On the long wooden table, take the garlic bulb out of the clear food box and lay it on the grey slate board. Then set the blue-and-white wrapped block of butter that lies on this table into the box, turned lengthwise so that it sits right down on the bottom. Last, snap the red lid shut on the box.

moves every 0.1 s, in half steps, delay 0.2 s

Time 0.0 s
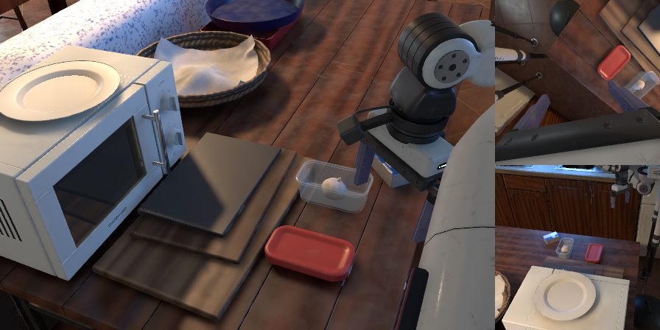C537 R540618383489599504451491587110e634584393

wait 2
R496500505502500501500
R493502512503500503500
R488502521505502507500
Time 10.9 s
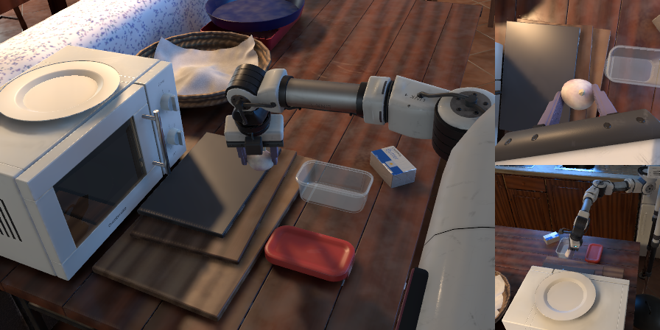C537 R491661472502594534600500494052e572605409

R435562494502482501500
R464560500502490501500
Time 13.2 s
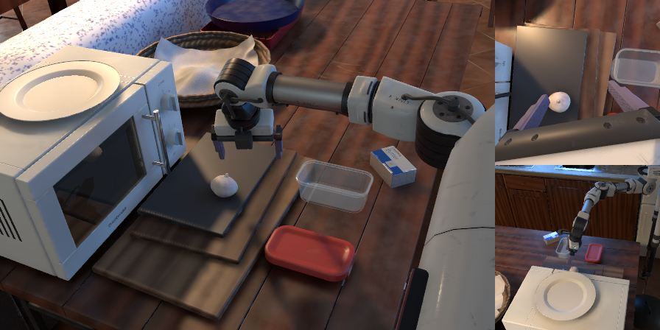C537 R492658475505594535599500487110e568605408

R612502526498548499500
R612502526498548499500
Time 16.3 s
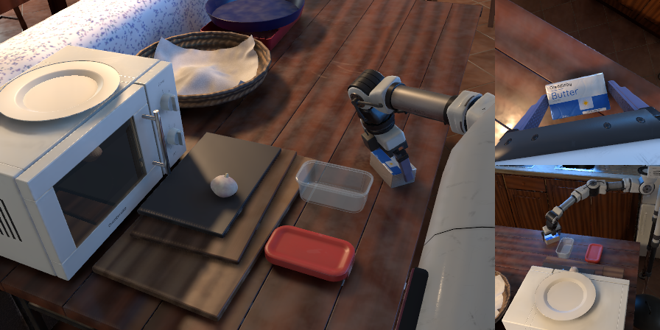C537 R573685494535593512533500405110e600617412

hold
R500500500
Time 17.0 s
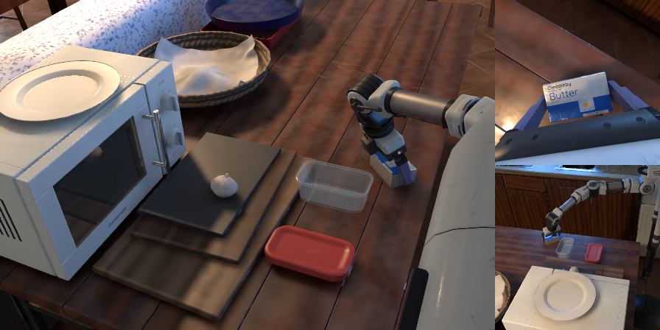C537 R573687495535593512533500405106e600618412

hold
R500500500500500500495
hold
R500500500500500500495
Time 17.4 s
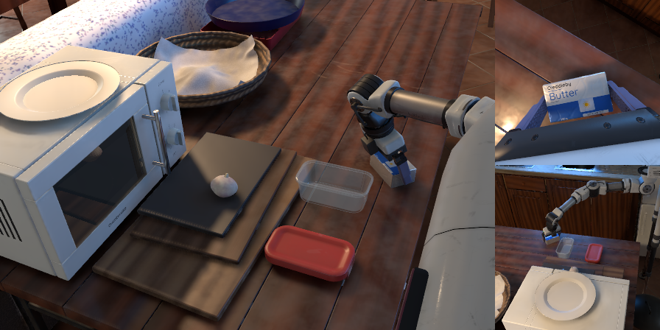C537 R573687495535593512533500405105e600618412

hold
R500500500500500500495
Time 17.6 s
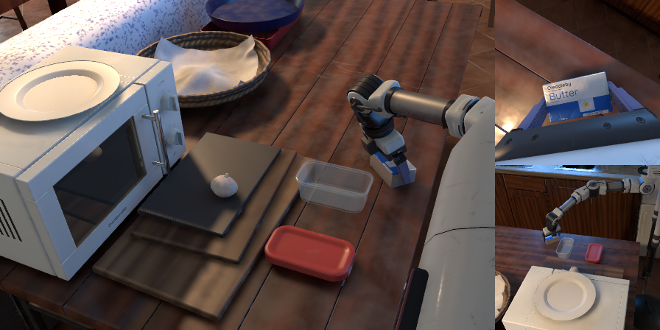C537 R573687495535593512533500405100e600618412

R500500500500500500504
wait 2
R500480500500498500500
R500456500500496500500
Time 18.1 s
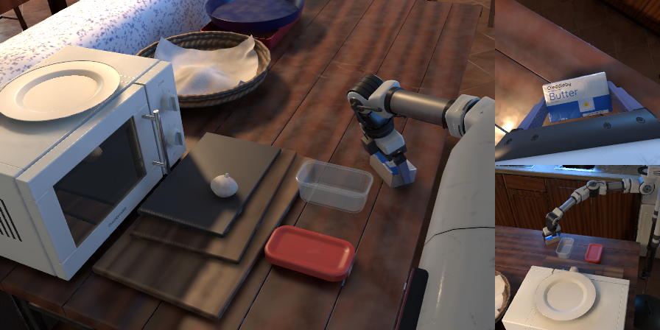C537 R573687495535593512533500405100e600618412

R497430500500484500500
R491418498500472500500
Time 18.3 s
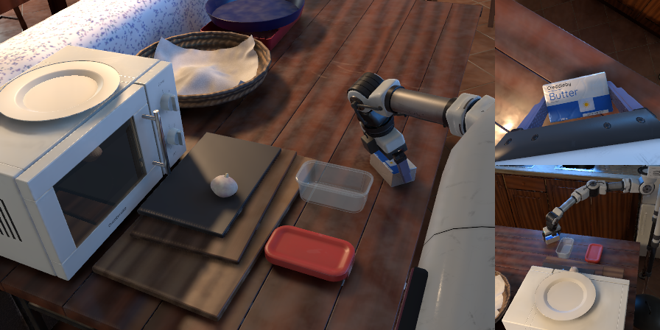C537 R573685495535593512534500406100e600618412

R481418492500466500500
R467426487499464502500
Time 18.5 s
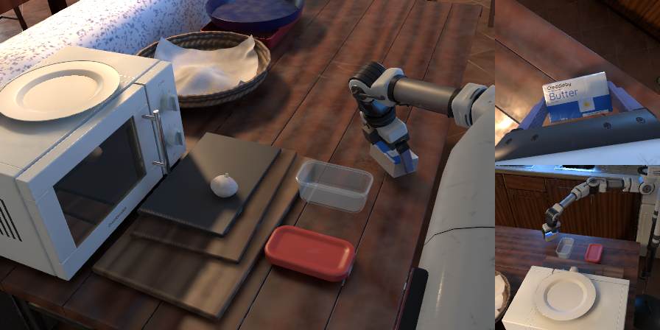C537 R572677494534593515540500408100e602614411

R452442477499464502500
R440456470500464500500
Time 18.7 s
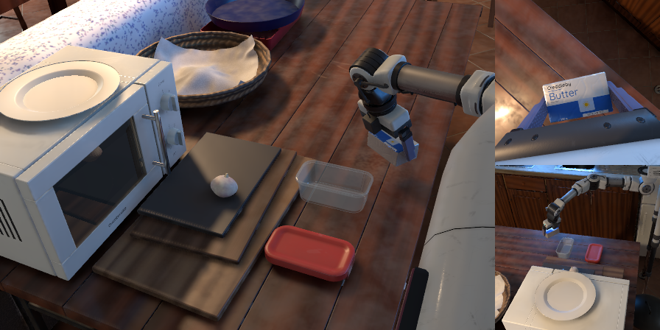C537 R570669493531593519552500414100e605608411

R432476463500464500500
R428488462500464500500
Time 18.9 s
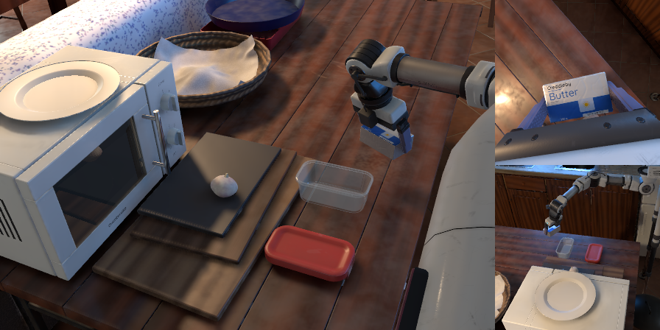C537 R564663491528593523563500422100e607604410

R424498460499464502500
R424500460499464502500
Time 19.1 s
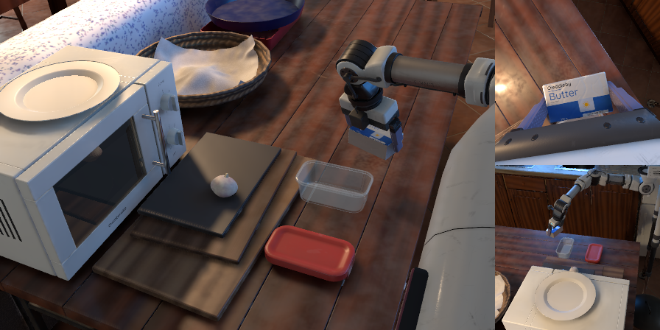C537 R557661487526593527572500431100e608601409

R427506460500464500500
R430514462500468500500
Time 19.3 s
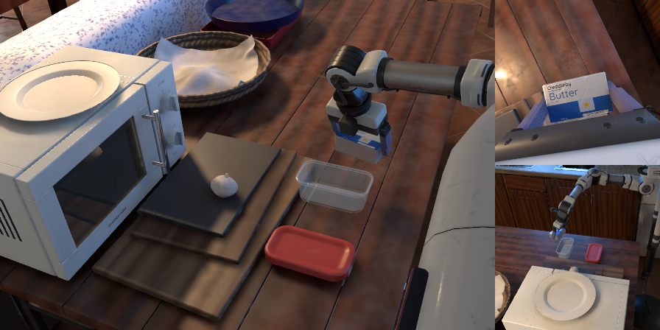C537 R549661482522593530581500441100e607600409

R448520472499478502500
R471522485499490502500
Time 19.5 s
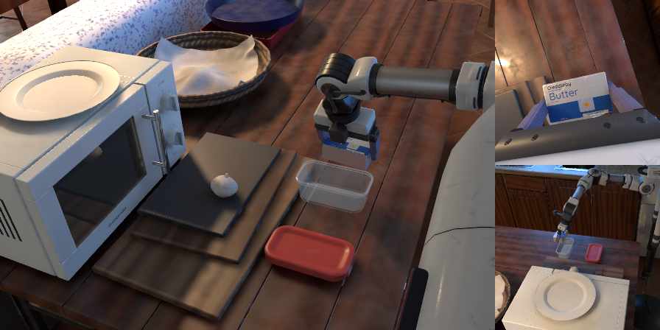C537 R541662478518593532588500452100e606600409

R489516494
R494510495
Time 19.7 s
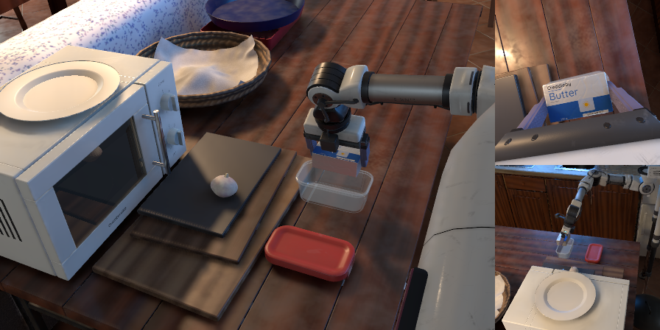C537 R536665476515593533591500458100e605601409

hold
hold
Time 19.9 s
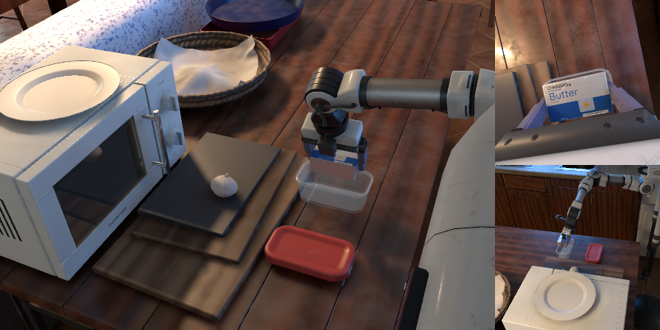C537 R536666475515593533591500458100e604602410

hold
hold
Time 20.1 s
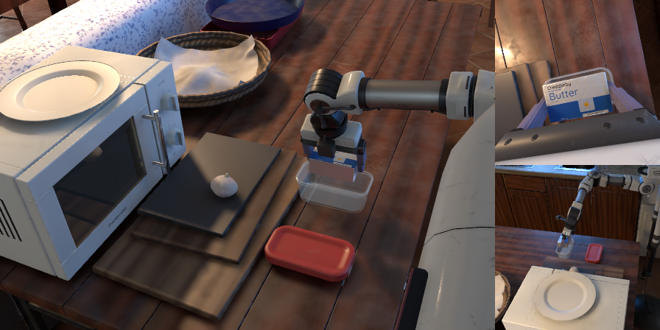C537 R535667475515593533591500458100e604602410

hold
R500518500
R499538502500498500500
R497556500
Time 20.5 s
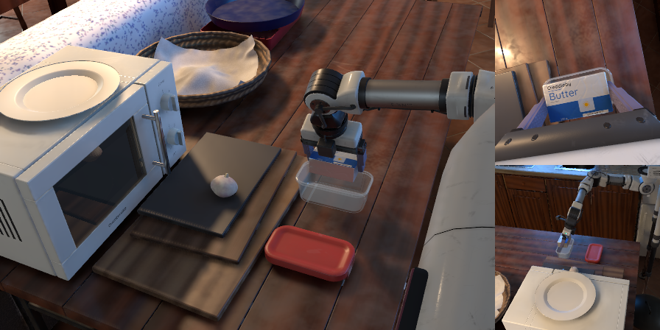C537 R535667475515593533591500458100e604602410

R498560499
R500556497
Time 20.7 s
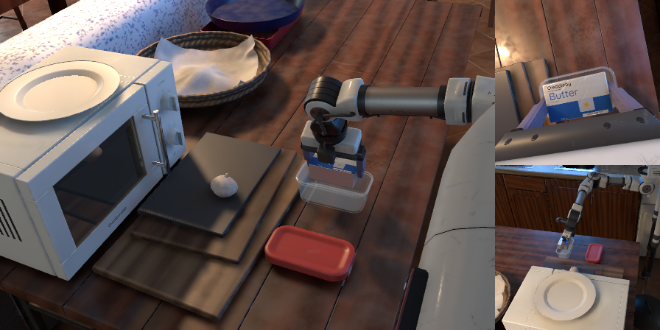C537 R535672475515593533591500459100e604604410

R500548497
R498536499
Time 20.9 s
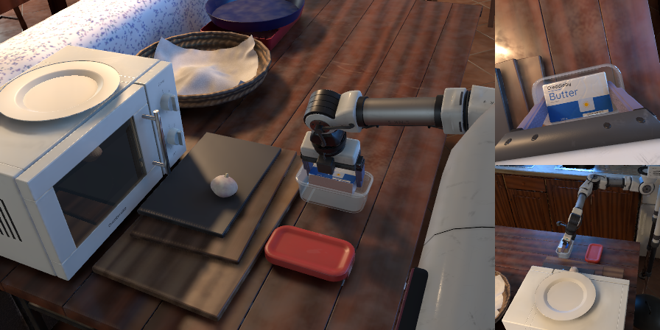C537 R535679475515593533591500459100e604608411

R500526500
R500512500
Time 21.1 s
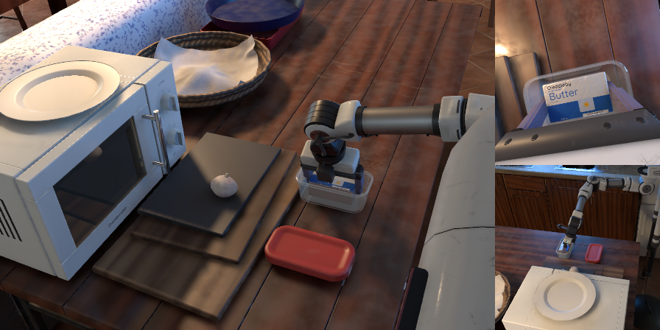C537 R535685475515593533591500459100e603611411

hold
hold
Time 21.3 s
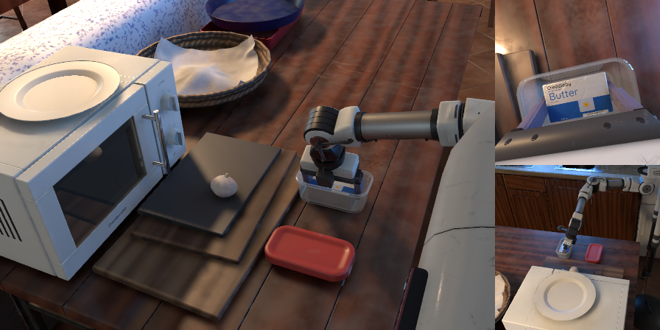C537 R535686475515593533591500459100e603612411

R500500500500500500510
R500500500500500500507
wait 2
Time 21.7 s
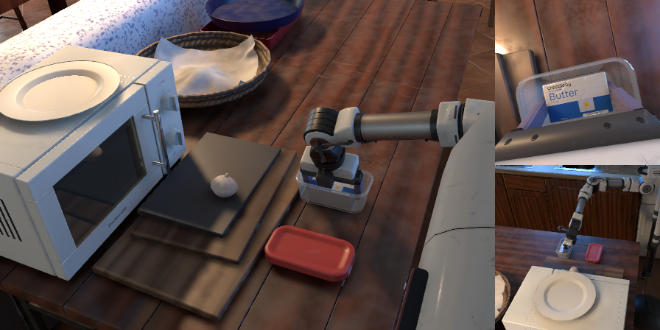C537 R535686475515593534591500459100e603612411

hold
hold
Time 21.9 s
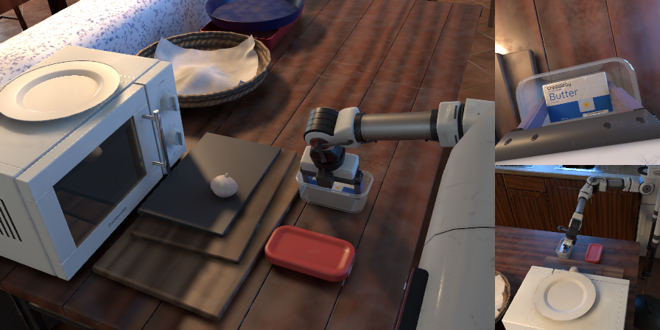C537 R535686475515593533591500459105e603612411

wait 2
R500488500
R500468500
R500442500
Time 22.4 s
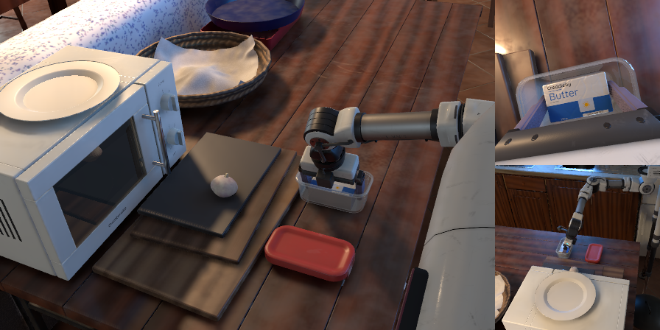C537 R535686475515593533591500459107e603612411

R500422500
R498416493500488500500
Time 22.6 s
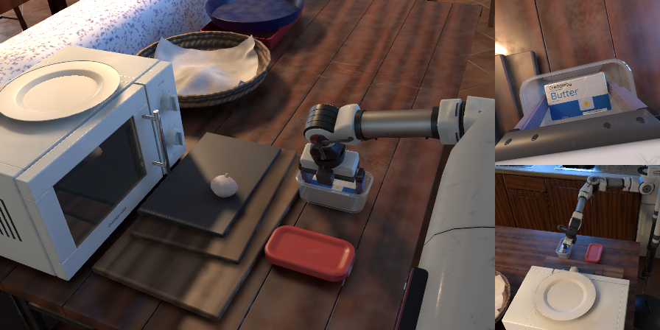C537 R535683475515593533591500459107e603611411

R493426477500468500500
R488446460497452500500
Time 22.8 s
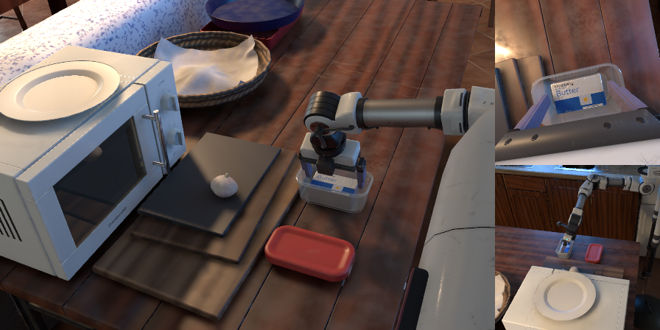C537 R535675475515593533591500459107e604607411

R484466446497442500500
R482484439497440500500
